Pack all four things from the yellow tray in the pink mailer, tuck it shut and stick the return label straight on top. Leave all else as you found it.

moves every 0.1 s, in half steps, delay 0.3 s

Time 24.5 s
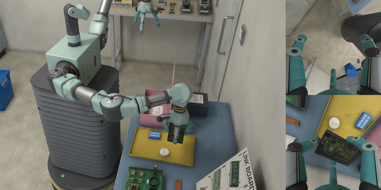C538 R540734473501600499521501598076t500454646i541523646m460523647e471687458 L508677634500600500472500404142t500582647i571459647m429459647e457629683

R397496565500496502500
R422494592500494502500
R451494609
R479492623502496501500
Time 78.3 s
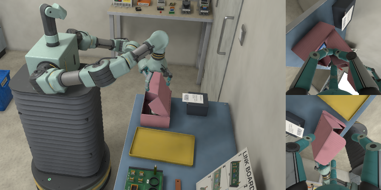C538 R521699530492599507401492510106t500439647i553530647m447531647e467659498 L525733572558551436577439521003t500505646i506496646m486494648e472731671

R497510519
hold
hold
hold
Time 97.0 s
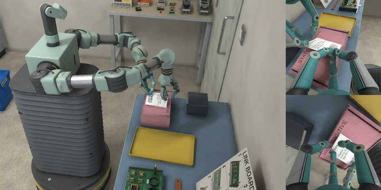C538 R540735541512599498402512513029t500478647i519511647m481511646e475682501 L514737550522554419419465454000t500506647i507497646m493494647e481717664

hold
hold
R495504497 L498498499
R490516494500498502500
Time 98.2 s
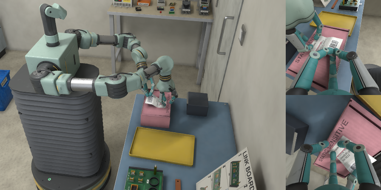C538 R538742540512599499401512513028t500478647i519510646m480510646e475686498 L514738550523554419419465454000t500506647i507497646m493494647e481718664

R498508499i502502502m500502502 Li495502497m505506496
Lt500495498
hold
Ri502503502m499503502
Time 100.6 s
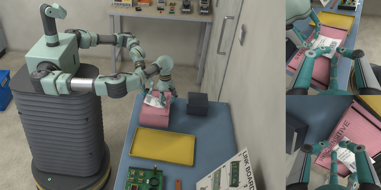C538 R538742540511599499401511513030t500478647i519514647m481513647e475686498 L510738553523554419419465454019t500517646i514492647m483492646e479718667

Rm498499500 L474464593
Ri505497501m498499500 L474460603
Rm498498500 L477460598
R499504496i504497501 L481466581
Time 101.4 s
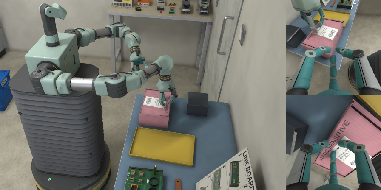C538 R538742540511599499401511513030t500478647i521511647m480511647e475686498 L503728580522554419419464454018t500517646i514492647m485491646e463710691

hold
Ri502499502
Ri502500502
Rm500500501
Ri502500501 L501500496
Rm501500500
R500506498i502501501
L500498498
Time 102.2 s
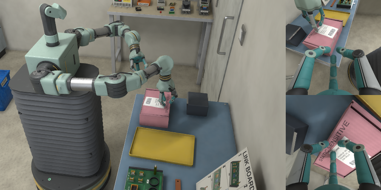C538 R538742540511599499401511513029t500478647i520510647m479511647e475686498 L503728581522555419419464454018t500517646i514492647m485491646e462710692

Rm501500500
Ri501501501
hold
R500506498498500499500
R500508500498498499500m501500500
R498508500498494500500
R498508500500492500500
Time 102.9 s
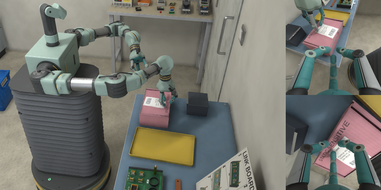C538 R538742540511599499401511513029t500478647i520511647m480511647e475686498 L503728581522555419419464454018t500517646i514492647m485491646e462710692

R498508499500490500500
R500508498500490500500
R500508498500490500500
R500508498500490500500
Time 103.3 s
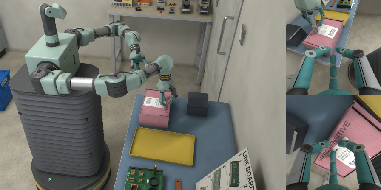C538 R538742540511599498401511509029t500478647i520511647m481510646e475686498 L503728581522555419419464454018t500517646i514492647m485491646e462710692

R498508499500490498500m500502501
R498508499500492498500i500500501
hold
R500508498i501499500
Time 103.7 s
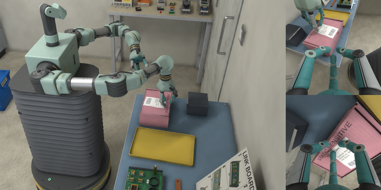C538 R538742540511599498401511503028t500478647i520512647m481510646e475686499 L503728581522555419419464454018t500517646i514492647m485491646e462710692

R500508498502498500500m499503501
hold
hold
R489508499500500500500m498503501
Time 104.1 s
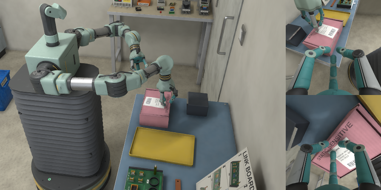C538 R538742540511599498401512501028t500478647i520512647m481510646e475686498 L503728581522555419419464454018t500517646i514492647m485491646e462710692

R478508501500504500500i500498501
R464508505
R456508507500506500500m497504502
R452508506500506500500i501504502m496505502
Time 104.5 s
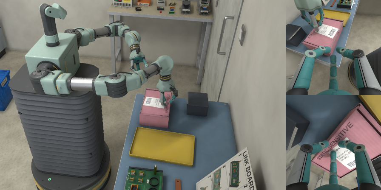C538 R538742540512599499401512501027t500478647i520510646m482510646e475686497 L503728581522555419419464454018t500517646i514492647m485491646e462710692

R452508506500508502500i502505502
R454508505500508502500i502506502m495506503
R454510507500508502500i503507502
R454510507500506502500m494507503
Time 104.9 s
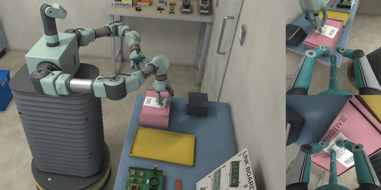C538 R531742542512599498401512504025t500478647i518507646m482509646e474686492 L503728581522555419419464454018t500517646i514492647m485491646e462710692

R452510506500506502500i504506502
R452512506500506502500i504507502m493508504
R452512506500506502500i505507502
R452512506500508502500i505508502m492509504
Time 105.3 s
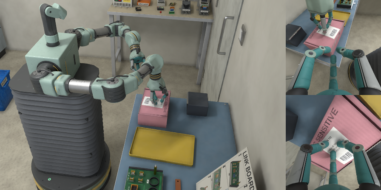C538 R524742543512599498401512509025t500478647i518509646m483509645e472686489 L503728581522555419419464454018t500517646i514492647m485491646e462710692

R452512506500508502500i505508502m491510504
R460512506
R472512503i505508503m490510505
Ri506508503m489510505
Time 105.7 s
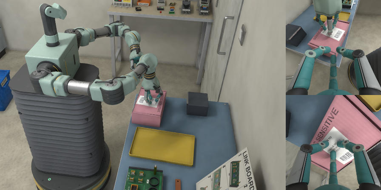C538 R517742544512599498402513513025t500478647i518509646m483509645e471686486 L503728581522555419419464454018t500517646i514492647m485491646e462710692

Ri506508503m488510505
Rm488510505
Rm487510505
R499510496500500502500m486511505
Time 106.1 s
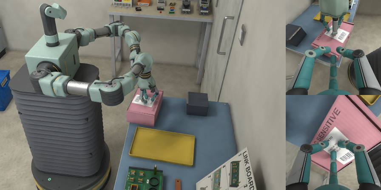C538 R513742545513599498402513514026t500478647i518511646m483510645e471686485 L503728581522555419419464454018t500517646i514492647m485491646e462710692

R509508496i507508504
R517508494500498502500m485511506
R523506492i508505504
R527506491i508503503
R531506490498496500500i507502502
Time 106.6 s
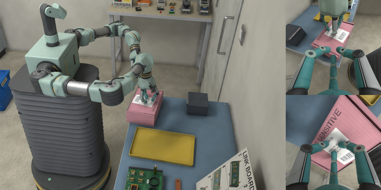C538 R515742545512599499402512514030t500478647i518516647m482515646e471686485 L503728581522555419419464454018t500517646i514492647m485491646e462710692

R529506491i507501502
R527504491
R527502491500498500500i506499502m486503504
R527502493m486502504
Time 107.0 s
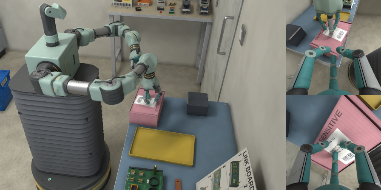C538 R519742544512599499401512512032t500478647i519518647m482517647e472686487 L503728581522555419419464454018t500517646i514492647m485491646e462710692

R529502491500498500500i506498501m487501503
R527502493498496500500i506497501m487500503
R523502492i505496500m487499502
Ri505495500m488499502
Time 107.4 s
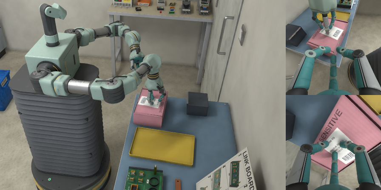C538 R524742543512599500401512511033t500478647i520516648m480516648e472685489 L503728581522555419419464454018t500517646i514492647m485491646e462710692

Ri505495500m489499502
Ri504496500
Rm492502503
Ri503497500m493503503
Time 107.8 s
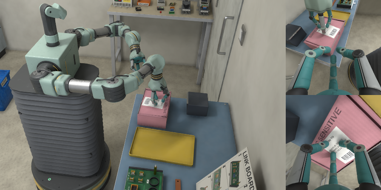C538 R528742542512599500401512509032t500478647i521512648m477511647e473685490 L503728581522555419419464454018t500517646i514492647m485491646e462710692

R499500496500498500500i502497499m494503502
R499500496504494499500m495503502
R497500497508490500500m496504502
R497500497508486500500i501498499
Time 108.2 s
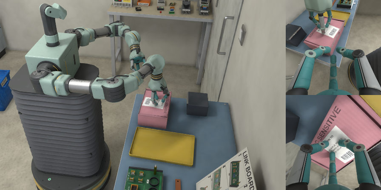C538 R527742542512599500401512509032t500478647i522511648m477510647e473685490 L503728581522555419419464454018t500517646i514492647m485491646e462710692

R498500499508486500500i500498499m497505502
R498500499504484499500m499505502
R498500499502484500500i499499500m500505501
R498500500500484500500i498499500m501505501
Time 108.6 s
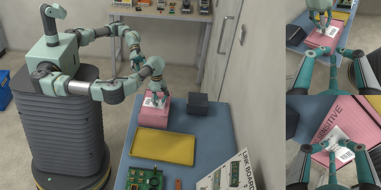C538 R527742542512599505401512502033t500478647i522510646m476510648e472687487 L503728581522555419419464454018t500517646i514492647m485491646e462710692

R498500500500486500500m502505500
R498500500500486500500i497500500m502504500
R498500500500488500500i496500500m502503500
Ri496501500m502501500
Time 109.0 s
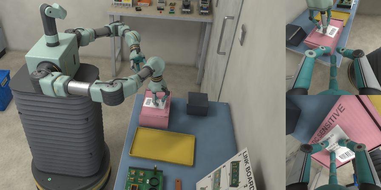C538 R527742542512599507401513493033t500478647i523510646m477512648e472687486 L503728581522555419419464454018t500517646i514492647m485491646e462710692

Rm502499500
Rm501499500
Ri498499500m500499500
hold
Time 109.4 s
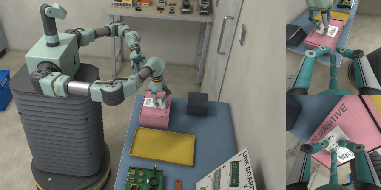C538 R527742542512599508401512488030t500478647i519511647m480514647e472687486 L503728581522555419419464454018t500517646i514492647m485491646e462710692

R498500499m500499500
Ri500499500
hold
Ri501500500
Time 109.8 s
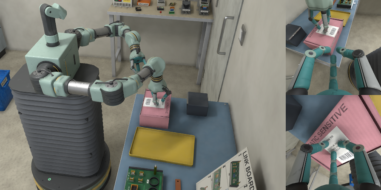C538 R527742542511599508401512488028t500478647i518511647m481512647e472687486 L503728581522555419419464454018t500517646i514492647m485491646e462710692

Rm499500500
hold
Ri501500500
hold
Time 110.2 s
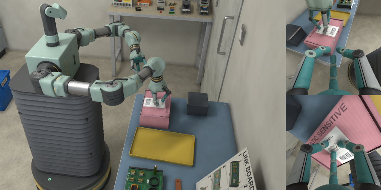C538 R527742542511599508401512488027t500478647i518511646m481511647e472687486 L503728581522555419419464454018t500517646i514492647m485491646e462710692

Ri501501500
Ri501501501
Ri501501501
hold
hold
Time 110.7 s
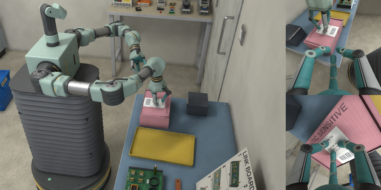C538 R527742542511599508401512488028t500478647i519511646m481511647e472687486 L503728581522555419419464454018t500517646i514492647m485491646e462710692

hold
Ri501500500
hold
hold
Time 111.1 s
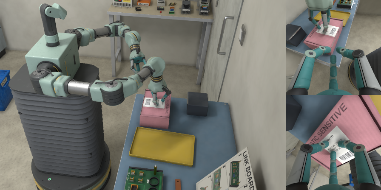C538 R527742542512599508401512488029t500478647i519512647m480511647e472687487 L503728581522555419419464454018t500517646i514492647m485491646e462710692

hold
R498500499500498500500i501499501
hold
hold
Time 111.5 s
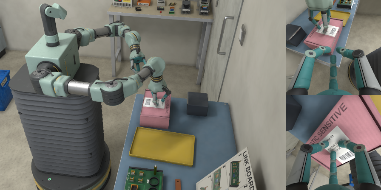C538 R527742542511599508401512488029t500478647i520512646m480511647e472687487 L503728581522555419419464454018t500517646i514492647m485491646e462710692

Ri500500501
hold
hold
hold
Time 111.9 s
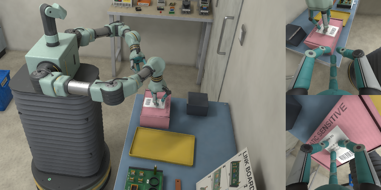C538 R527742542511599508402512487029t500478647i520511647m480511647e472687487 L503728581522555419419464454018t500517646i514492647m485491646e462710692

hold
hold
Ri500501500
hold
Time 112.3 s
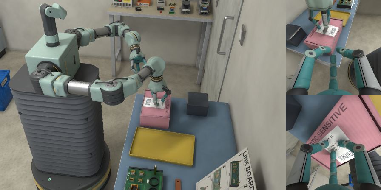C538 R527742542511599507402512487029t500478647i520511647m480511647e472687487 L503728581522555419419464454018t500517646i514492647m485491646e462710692

hold
Rm500501500
hold
hold
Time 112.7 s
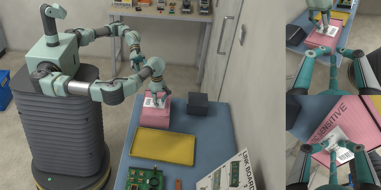C538 R527742542511599507402512487029t500478647i520511647m480511647e472687487 L503728581522555419419464454018t500517646i514492647m485491646e462710692

hold
hold
hold
hold
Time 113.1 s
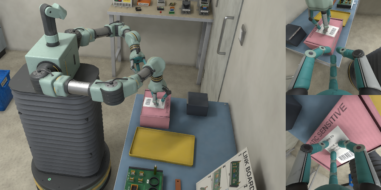C538 R527742542511599507402512487029t500478647i519512646m481511646e472687487 L503728581522555419419464454018t500517646i514492647m485491646e462710692

Ri500500501
hold
hold
hold
hold
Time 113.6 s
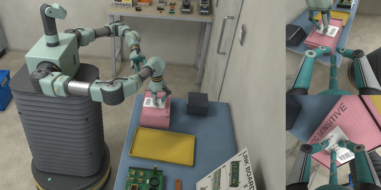C538 R527742542511599507402512487029t500478647i519512647m481511646e472687487 L503728581522555419419464454018t500517646i514492647m485491646e462710692

Ri501500500
hold
hold
hold
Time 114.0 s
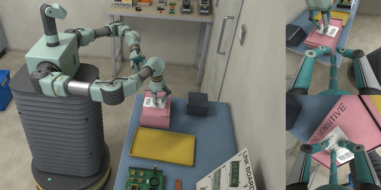C538 R527742542511599507402512487029t500478647i519511647m481511646e472687487 L503728581522555419419464454018t500517646i514492647m485491646e462710692

Ri501500501
hold
hold
hold
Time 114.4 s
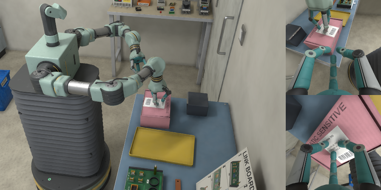C538 R527742542511599508402512487028t500478647i519511646m481511646e472687487 L503728581522555419419464454018t500517646i514492647m485491646e462710692

hold
Ri500501501
hold
hold
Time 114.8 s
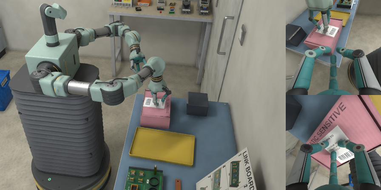C538 R527742542511599508402512487029t500478647i520511647m481511646e472687487 L503728581522555419419464454018t500517646i514492647m485491646e462710692

hold
hold
hold
hold
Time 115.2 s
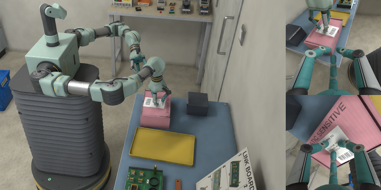C538 R527742542511599507402512487029t500478647i519511647m481511646e472687487 L503728581522555419419464454018t500517646i514492647m485491646e462710692

Ri501501500
hold
hold
hold
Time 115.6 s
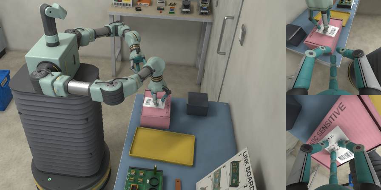C538 R527742542511599507402512487029t500478647i519511647m481511646e472687487 L503728581522555419419464454018t500517646i514492647m485491646e462710692

hold
hold
Ri500499500
hold
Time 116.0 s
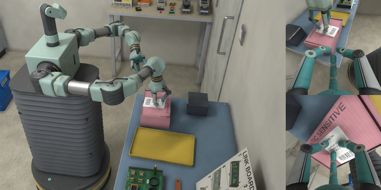C538 R527742542511599507402512487029t500478647i520512646m481511646e472687487 L503728581522555419419464454018t500517646i514492647m485491646e462710692

hold
hold
Ri499499501
Ri499500501
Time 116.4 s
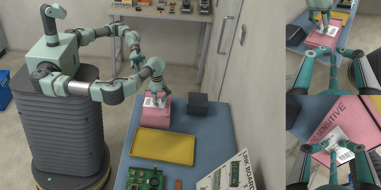C538 R527742542511599507402512487029t500478647i520512646m481511646e472687487 L503728581522555419419464454018t500517646i514492647m485491646e462710692

hold
hold
Ri499502501
hold
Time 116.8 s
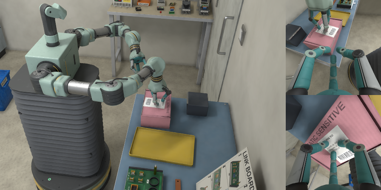C538 R527742542512599507402512487028t500478647i520510646m481511646e472687487 L503728581522555419419464454018t500517646i514492647m485491646e462710692

hold
Ri499503501
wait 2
R498498499
R498496499
R498494499i500504501
R498492499
R497492497
R497490497
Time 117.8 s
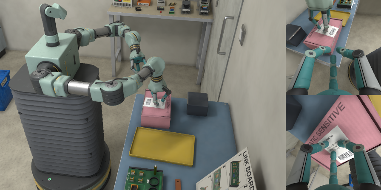C538 R527742542512599507402512487029t500478647i519512647m481511646e472687486 L503728581522555419419464454018t500517646i514492647m485491646e462710692

R497490497i500499500
R497492497i500498499
hold
Ri500498499
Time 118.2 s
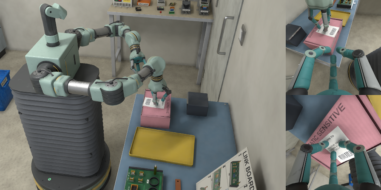C538 R527741542511599508402512487029t500478647i519514647m481511646e472686486 L503728581522555419419464454018t500517646i514492647m485491646e462710692

R498496499
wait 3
R498498499
hold
hold
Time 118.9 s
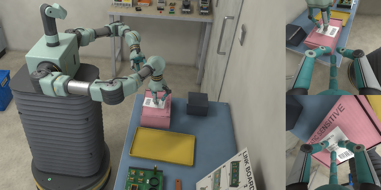C538 R527740542511599508402512487028t500478647i519511646m481511646e472686486 L503728581522555419419464454018t500517646i514492647m485491646e462710692

R497494497499506502500t500492500i507504500m493503500
R497490497497514505500
R495490497496524507500m494503500
R493494498496530507500
R495498495494532508500
R495500495494532508500
R495500497494528508500
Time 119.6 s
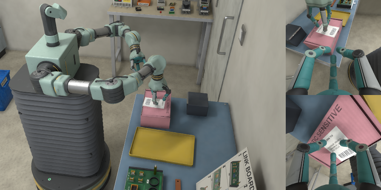C538 R527739542509599505400509497043t500470647i525515646m474514647e472684489 L503728581522555419419464454018t500517646i514492647m485491646e462710692

R495500497496524507500
R495504497
R495510497
R496514499
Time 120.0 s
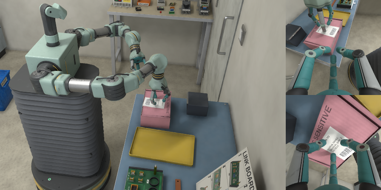C538 R526740541504600500401504515044t500470647i526515646m474515647e473683492 L503728581522555419419464454018t500517646i514492647m485491646e462710692

R498512499
R498506499
R498504499
hold
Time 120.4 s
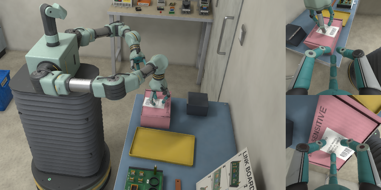C538 R526742541503600499402503519044t500470647i526515646m474515647e473685492 L503728581522555419419464454018t500517646i514492647m485491646e462710692

hold
R498504499502500500500
R496508499504500499500
R496510499
hold
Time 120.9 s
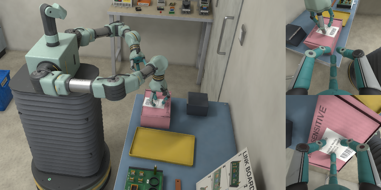C538 R526743541503600499402503519044t500470647i526515646m474515646e473685492 L503728581522555419419464454018t500517646i514492647m485491646e462710692

R498512499t500501500
Ri500501501
hold
Rm500501501
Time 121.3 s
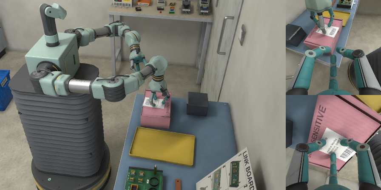C538 R526743541504600501402504519044t500470647i526515646m474515646e473686491 L503728581522555419419464454018t500517646i514492647m485491646e462710692

hold
R498510499i500501502
R498502499
R496494499t500501500
R487490499502500501500
R478492501502500501500t500499500i500501501
